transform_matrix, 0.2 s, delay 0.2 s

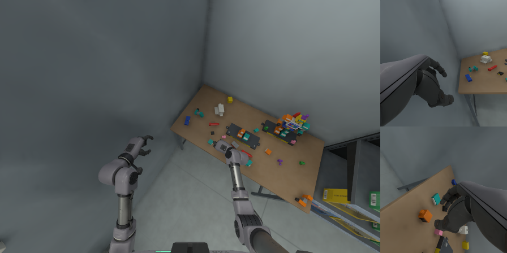R 468 -221 74, 46 -20 -87, 40 92 0, 42, tips 15 18 124, 23 75 125, 5 75 126, -11 40 66, -27 38 60. L 403 214 329, 30 -29 -91, -94 7 -33, 31, tips 15 -14 125, 23 -78 126, 5 -44 74, -11 -40 66, -27 -38 60. Base. Head 0 66. Camera 219 0 980, 41 0 -91, 0 -100 0
right matrix: -0.795 0.401 0.456 0.468 0.346 0.916 -0.203 -0.221 -0.499 -0.003 -0.867 0.074; gripper: 0.042; thumb: 0.015 0.018 0.124; index: 0.023 0.075 0.125; middle: 0.005 0.075 0.126; ring: -0.011 0.040 0.066; little: -0.027 0.038 0.060
left matrix: -0.158 -0.941 0.299 0.403 -0.956 0.070 -0.286 0.214 0.248 -0.331 -0.911 0.329; gripper: 0.031; thumb: 0.015 -0.014 0.125; index: 0.023 -0.078 0.126; middle: 0.005 -0.044 0.074; ring: -0.011 -0.040 0.066; little: -0.027 -0.038 0.060
base: 0.000 0.000 0.000
head: 0.001 1.152

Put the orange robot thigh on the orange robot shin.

right matrix: -0.784 0.429 0.450 0.479 0.370 0.903 -0.216 -0.234 -0.499 -0.003 -0.867 0.062; middle: 0.005 0.075 0.125
left matrix: -0.158 -0.941 0.299 0.404 -0.956 0.070 -0.286 0.214 0.248 -0.331 -0.911 0.329; gripper: 0.032; ring: -0.012 -0.040 0.066
